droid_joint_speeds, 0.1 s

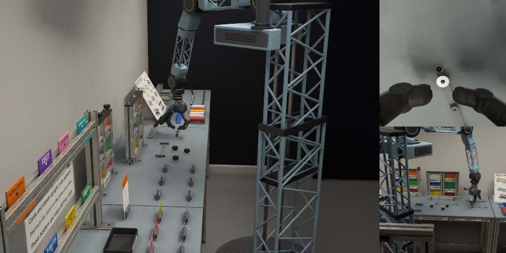R joints 5 89 0 76 1 15 -27, 725 -51 824, 1 1 -100, 94 35 1, 24, tips 0 -25 158, 30 125 157, 0 23 160, -30 122 160. Torso joints 926. Base. Camera -1246 1717 1621, 70 -66 -28, -69 -73 1

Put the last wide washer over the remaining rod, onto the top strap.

[0.01, 0.00, 0.00, 0.01, 0.00, -0.01, -0.01, 0.84, 0.000, 0.000, 0.000, 0.000, 0.000, 0.000, 0.000, 0.000, 0.000, 0.000, 0.000, 0.000, -0.001, 0.000, 0.000, 0.00]
